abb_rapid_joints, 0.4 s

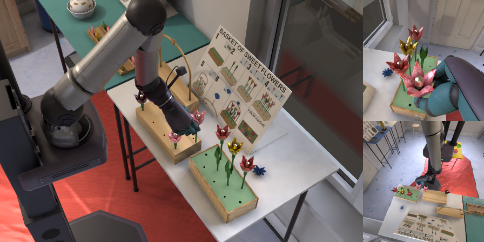R joints 5 46 23 129 74 -60 30, 456 -29 1029, 51 1 -86, 2 -100 0, 2, tips 15 33 125, 16 57 126, 6 44 71, -10 40 63, -21 39 57. Torso joints 876. Base. Camera 10 -904 2284, 26 57 -78, 91 -41 0
MoveAbsJ [4.9,46.3,22.6,129.3,73.8,-59.6,30.2], vmax, fine, tool0;
g_MoveTo 2.0;
Set_thumb [14.8,33.3,124.6];
Set_index [15.9,57.0,125.7];
Set_middle [6.2,43.6,71.0];
Set_ring [-10.3,40.3,63.0];
Set_little [-21.3,39.3,57.0];
Set_torso [876.1];
Set_base [0.0,0.0,0.0];

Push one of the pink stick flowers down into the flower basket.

MoveAbsJ [20.4,44.7,13.2,132.6,51.6,-51.3,33.4], vmax, fine, tool0;
g_MoveTo 0.0;
Set_thumb [15.0,36.5,123.8];
Set_index [16.0,53.5,124.6];
Set_middle [6.2,43.5,70.7];
Set_ring [-10.0,40.2,63.0];
Set_little [-20.5,39.2,57.7];
Set_base [-0.1,0.0,0.0];
